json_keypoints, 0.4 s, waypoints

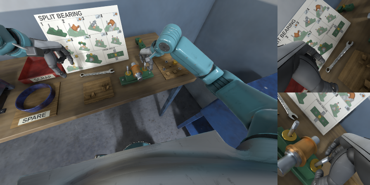R 549 -132 80, 0 0 -100, 95 31 0, 26, tips 16 19 107, 16 75 108, 6 44 75. L 496 216 180, 0 0 -100, -98 21 0, 40, tips 16 -9 124, 15 -84 126, 6 -43 74. Base. Camera 155 -14 448, 52 -11 -85, -20 -98 0
{"right": {"points": [549.0, -132.5, 200.0, 527.4, -139.5, 79.9, 571.0, -125.1, 80.0], "thumb": [16.3, 18.7, 107.0], "index": [16.2, 75.3, 107.6], "middle": [6.0, 43.7, 74.6]}, "left": {"points": [496.2, 216.5, 300.4, 467.0, 222.4, 180.4, 525.4, 210.1, 180.4], "thumb": [15.6, -8.9, 124.4], "index": [15.3, -83.9, 125.5], "middle": [6.2, -43.3, 74.3]}, "base": [0.0, 0.0, 0.000]}

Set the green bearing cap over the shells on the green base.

{"right": {"points": [561.5, -193.2, 243.2, 541.5, -205.6, 123.4, 580.5, -182.0, 123.1], "thumb": [16.4, 17.7, 107.0], "index": [16.3, 75.5, 107.6], "middle": [6.0, 43.7, 74.4]}, "left": {"points": [496.2, 216.4, 300.4, 467.1, 222.3, 180.4, 525.3, 210.0, 180.4], "index": [15.4, -84.2, 125.5], "middle": [6.2, -43.3, 74.4]}, "base": [0.2, 0.3, 0.000]}
